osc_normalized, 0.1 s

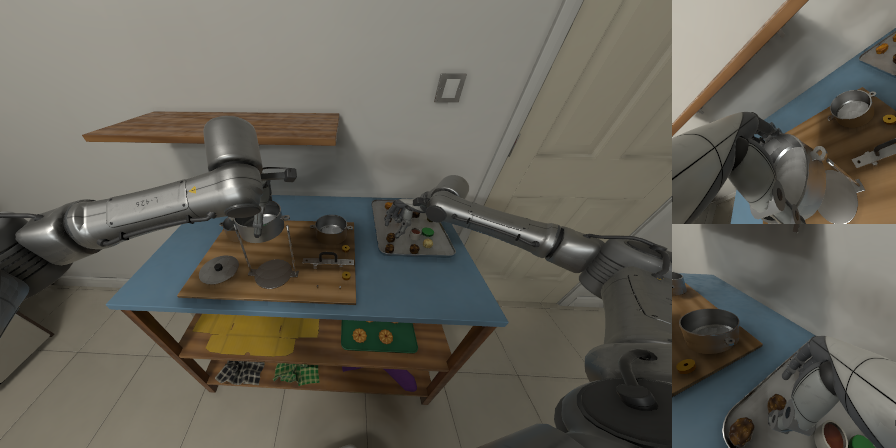R 680 -357 59, -2 33 -94, 100 8 0, 32, tips 13 18 134, 16 84 135, 6 48 80, -11 44 71. L 619 45 225, 1 10 -100, -100 8 0, 104, tips 9 11 132, 26 -114 134, 6 -113 135, -11 -111 132. Base. Head -14 38. Camera 140 -22 553, 76 -19 -62, -24 -97 0

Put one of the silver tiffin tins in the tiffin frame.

[0.000, 0.000, 0.000, 0.000, 0.000, 0.000, 0.40, 0.000, 0.000, 0.000, 0.000, 0.000, 0.000, 0.000, 0.000, 0.000, 0.000, 0.000, 0.000, 0.000, 0.000, 0.000, 0.000, 0.000, 0.000, -0.78, 0.000, 0.000, 0.000, 0.001, 0.010, 0.000, 0.000, 0.000, 0.000, 0.000, 0.000, 0.000, 0.000, 0.000, 0.000, 0.000, 0.000]
